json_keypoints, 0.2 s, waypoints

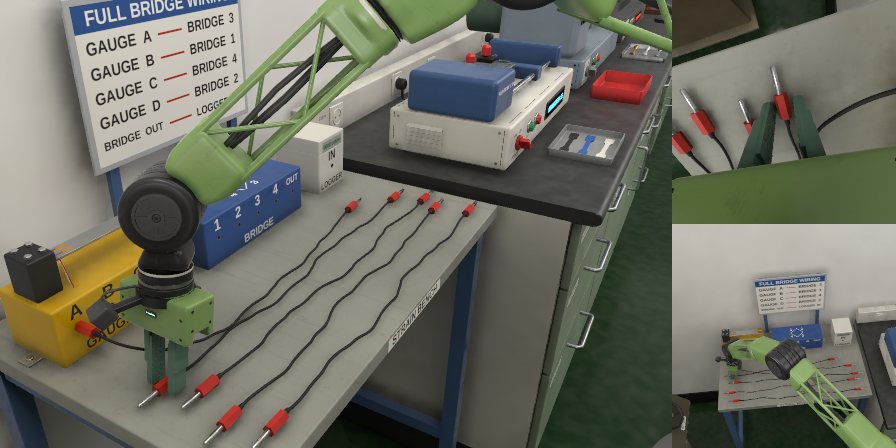R 1077 272 2, 8 15 -99, 88 -47 0, 25. Base. Camera 831 842 542, 5 -88 -47, -100 -5 0
{"arm": {"points": [1067.2, 254.1, 120.4, 1057.4, 282.6, 2.2, 1096.8, 261.7, 2.3]}, "base": [0.0, 0.0, 0.000]}

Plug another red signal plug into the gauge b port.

{"arm": {"points": [1067.1, 254.8, 117.2, 1057.3, 283.4, -1.1, 1096.7, 262.5, -1.0]}, "base": [0.1, 0.1, -0.001]}
